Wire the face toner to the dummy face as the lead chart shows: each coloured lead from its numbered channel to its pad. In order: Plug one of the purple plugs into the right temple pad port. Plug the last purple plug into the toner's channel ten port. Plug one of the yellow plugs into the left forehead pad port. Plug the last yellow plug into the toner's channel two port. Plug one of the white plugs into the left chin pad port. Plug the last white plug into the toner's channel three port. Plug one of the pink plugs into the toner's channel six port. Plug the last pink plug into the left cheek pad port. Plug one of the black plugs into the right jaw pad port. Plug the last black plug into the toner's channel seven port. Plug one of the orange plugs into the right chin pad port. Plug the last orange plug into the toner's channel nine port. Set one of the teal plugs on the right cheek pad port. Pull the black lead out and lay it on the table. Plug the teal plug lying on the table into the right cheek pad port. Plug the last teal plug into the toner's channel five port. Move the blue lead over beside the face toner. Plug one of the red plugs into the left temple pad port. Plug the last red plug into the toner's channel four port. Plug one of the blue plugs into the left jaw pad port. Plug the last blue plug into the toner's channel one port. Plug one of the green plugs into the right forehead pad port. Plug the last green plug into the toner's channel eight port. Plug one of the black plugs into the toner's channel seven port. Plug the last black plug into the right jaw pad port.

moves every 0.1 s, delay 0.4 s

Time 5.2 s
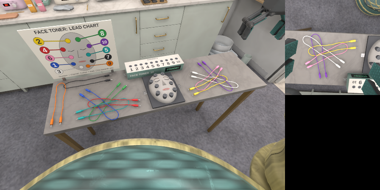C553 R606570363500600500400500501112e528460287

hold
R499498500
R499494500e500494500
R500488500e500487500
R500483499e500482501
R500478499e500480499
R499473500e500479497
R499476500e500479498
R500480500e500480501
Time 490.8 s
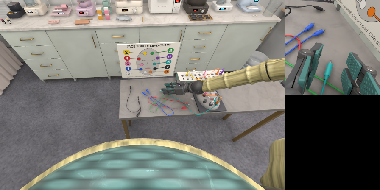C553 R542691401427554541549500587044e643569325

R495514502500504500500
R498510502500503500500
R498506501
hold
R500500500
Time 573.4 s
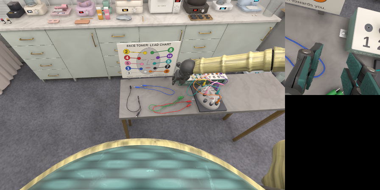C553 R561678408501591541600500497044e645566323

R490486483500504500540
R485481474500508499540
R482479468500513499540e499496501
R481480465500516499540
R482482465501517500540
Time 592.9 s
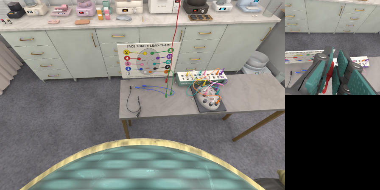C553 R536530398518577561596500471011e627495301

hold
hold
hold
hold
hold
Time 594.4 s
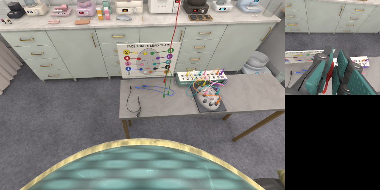C553 R536530398518577561596500471011e627495301

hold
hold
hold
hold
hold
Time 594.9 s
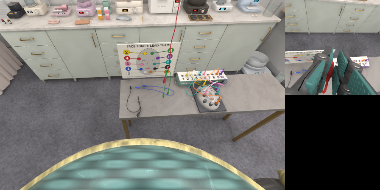C553 R536530398518577561596500471011e627495301

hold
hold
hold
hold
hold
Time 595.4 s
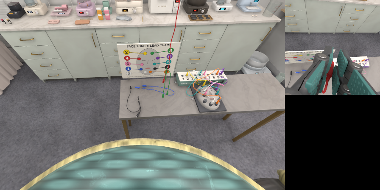C553 R536530398518577561596500471011e627495301

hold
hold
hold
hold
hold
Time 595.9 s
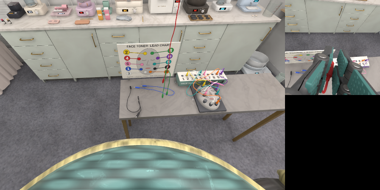C553 R536530398518577561596500471011e627495301

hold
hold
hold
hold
R497512499
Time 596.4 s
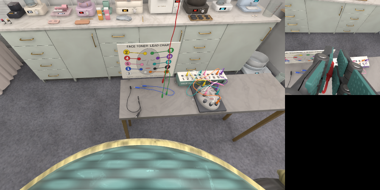C553 R536530398518577561596500471011e627495301

R495529499
R498562500
R502577500e511525515
R505519499e507510502
R505456498e501490488
R502489494e503499496
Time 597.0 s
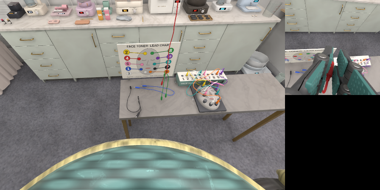C553 R535544398519577561596500471011e629499304

R501549495e507516509
R504520503e505506501
R506453504e499486487
R502445495
R497476492
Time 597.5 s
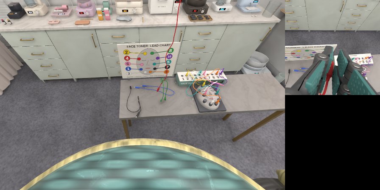C553 R537554397519576562596500471011e632503306

hold
hold
R502502503
hold
R498496496
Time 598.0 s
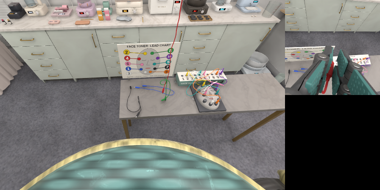C553 R538539397518576562596500471011e632499302

R499498498
hold
hold
hold
hold
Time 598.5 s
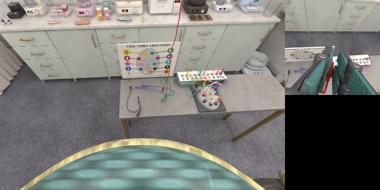C553 R538539397518577562596500471011e631499301

hold
hold
hold
hold
hold
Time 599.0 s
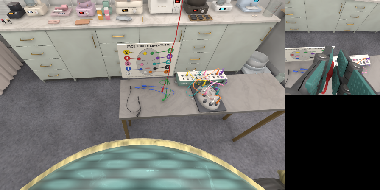C553 R539539397518577561596500471011e632499301

hold
R494492503
R489476506
R487427508
R488397507e470468492
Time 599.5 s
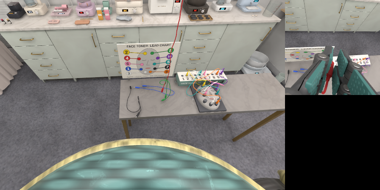C553 R539539397518577561596500471011e631499301

R491477501e490494502
R495569500e511520513
R503523506e504505503
R504436504e487481490
R497480493e497496498
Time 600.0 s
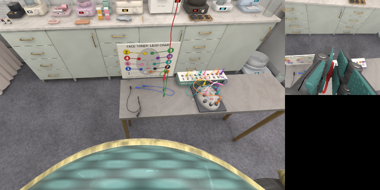C553 R534513400518577561596500471011e623490302

R491564491501500499500e513520510
R496520503e504505502
R504438508e487481490
R503485498e498496498
R496579491e515524513
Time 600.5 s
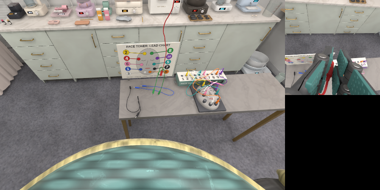C553 R533524400519576562596500471011e625493304

R497584499e515524513
R502536505
R501506501
hold
hold
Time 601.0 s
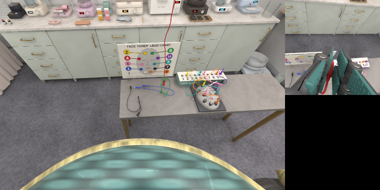C553 R533533400519576563596500471011e625494304

hold
R501503504
R501502503
R498501501
hold
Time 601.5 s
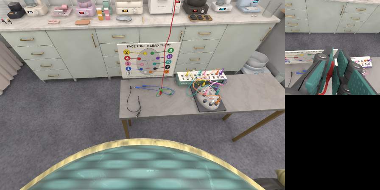C553 R533536400519576562596500471011e626496304

hold
hold
hold
hold
hold
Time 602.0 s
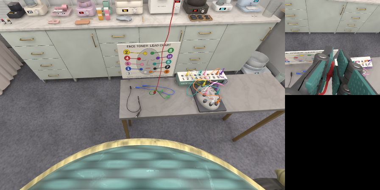C553 R533537401519576562596500471011e626496305

hold
hold
hold
hold
R502466498
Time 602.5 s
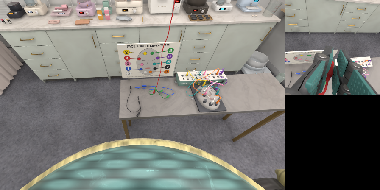C553 R533537401519577562596500471011e626496305

R504427497
R504388494e483470481
R504384492e477470483
R502475495e497494494
R501572500e520520506
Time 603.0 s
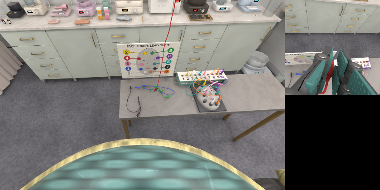C553 R534528400519577562596500471011e625495302

R503533506e508508503
R503435504e482481493
R496460494e491490497
R490563491e517519507
R495592501e523526509
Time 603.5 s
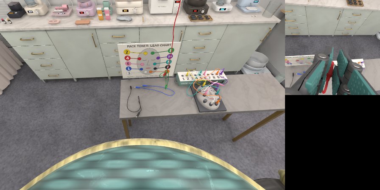C553 R536513399520576562596499471011e623489298

R505549507e512514505
hold
hold
hold
hold
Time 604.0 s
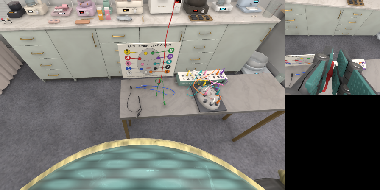C553 R536520399519576562596500471011e625492298

hold
hold
hold
hold
hold
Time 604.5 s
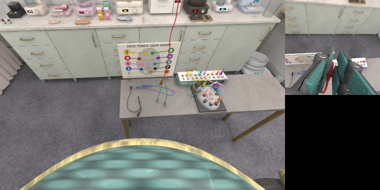C553 R536520398519576562596500471011e626492299

hold
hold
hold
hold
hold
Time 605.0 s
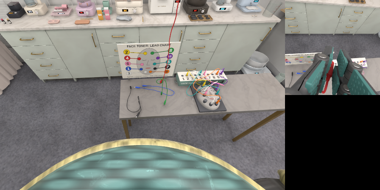C553 R536520399519577562596500471011e625492299

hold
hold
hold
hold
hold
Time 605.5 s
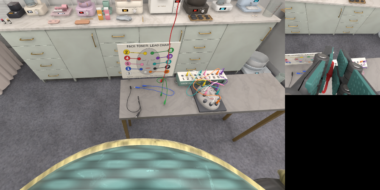C553 R536520399519577562596500471011e625492299

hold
R500490500
R501481500
R506481498
R513486497
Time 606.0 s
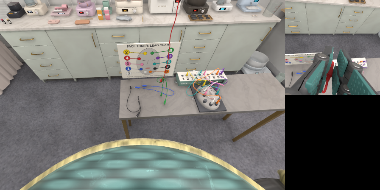C553 R536520399519577562596500471011e625492299

R518492497
R519497498
R518499498
R517500497
R517499496
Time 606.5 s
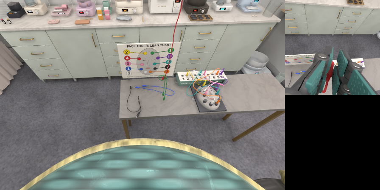C553 R540512398519577562596500471011e626491297

R518499497
R518499497
R517500497
R517501497
R517502497
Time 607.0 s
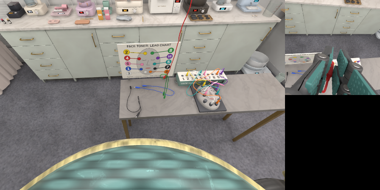C553 R550512396518577562596500471011e633494292

R517505497
R518509497
R517513497e515515495
R515515497
R509514499
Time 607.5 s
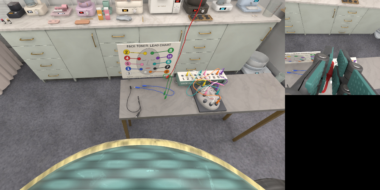C553 R561513394519577562596500471011e641499287

R499511499
R481508497
R466505496
R458507495
R455511495
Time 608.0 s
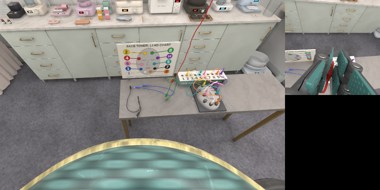C553 R567520393518577562596500471011e647504285

R456518495
R458524495e478492520
R461529496e479496521
R463533496e480497521
R466538496
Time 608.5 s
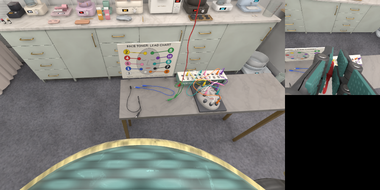C553 R546526391519576562596500471011e636497293

R470541496
R476544496
R482544497
R487541498
R491535499e494511516
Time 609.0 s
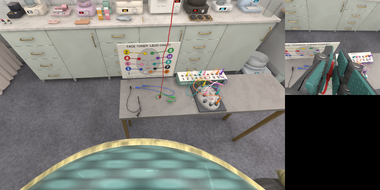C553 R528544390519576562596500471011e626495302

R495528499
R497521499
R498512499
R499503499
hold
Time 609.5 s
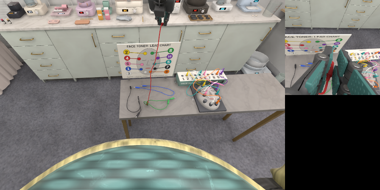C553 R520567389519576562596500471011e620500313

hold
hold
hold
R500499500
R501499499
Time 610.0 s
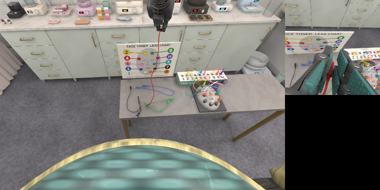C553 R519570389518577562596500471011e619500314

hold
hold
hold
R499499500
hold
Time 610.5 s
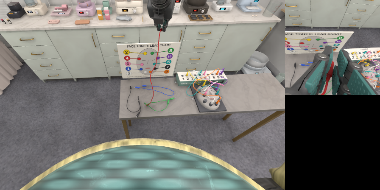C553 R520570389518577562596500471011e620500314

hold
hold
R510505500
R523510500
R536514501
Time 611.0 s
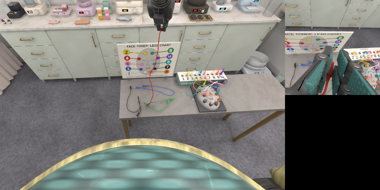C553 R520569389518577562596500471011e620500314

R543516501
R545517501
R545518501
R546516501e538527478
R547514501
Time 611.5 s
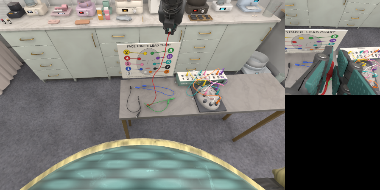C553 R531574389518577562596500471011e627504310

R549512501
R549510501
R548508501
R548506501
R548505501
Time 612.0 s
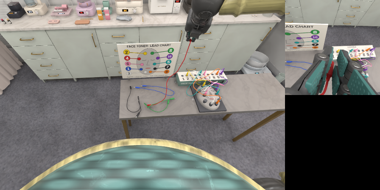C553 R560584389518577562596501471011e652520294

R549503501
R548503501e523531469
R544502501
R537502501
R529501501
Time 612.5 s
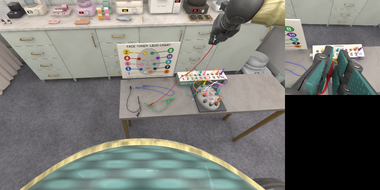C553 R587587390518577562596500471011e667535276

R515500500
hold
R499500500
hold
hold
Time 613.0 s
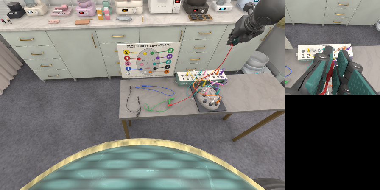C553 R605589390518577561596501471011e674547265

hold
hold
hold
hold
hold
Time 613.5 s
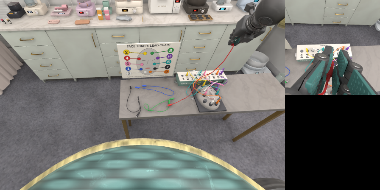C553 R605589390519577561596500471011e674547265

hold
hold
hold
R487495499
R473491498
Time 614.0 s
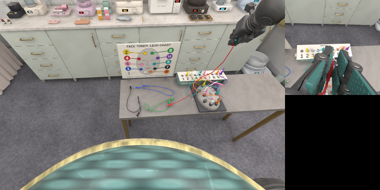C553 R605589390518577561596500471011e674547265

R461487498
R453484498
R450481497
R450480497
R452479498e474469528
